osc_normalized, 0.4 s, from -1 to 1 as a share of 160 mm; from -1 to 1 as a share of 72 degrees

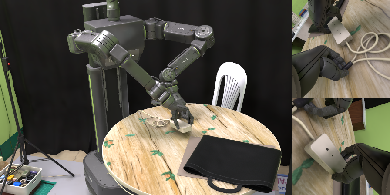R 599 56 774, 52 -10 -85, 14 99 -4, 41, tips 13 13 104, 20 66 105, 5 66 105, -9 36 47, -19 35 42. L 456 108 743, -10 0 -100, -99 -4 10, 8, tips 15 -28 104, 20 -49 105, 6 -48 105, -9 -36 47, -18 -35 43. Camera 1682 -708 1530, -80 43 -42, 49 87 -4

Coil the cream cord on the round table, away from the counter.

[-0.083, -0.007, -0.024, -0.008, 0.030, 0.024, 0.35, 0.000, 0.000, 0.000, 0.000, 0.000, 0.000, 0.000, 0.000, 0.000, 0.000, 0.000, 0.000, 0.000, 0.000, 0.000, -0.060, -0.037, 0.000, 0.001, -0.001, 0.037, 1.00, 0.000, 0.000, 0.000, 0.000, 0.000, 0.000, 0.000, 0.000, 0.000, 0.000, 0.000, 0.000, 0.000, 0.000, 0.000]
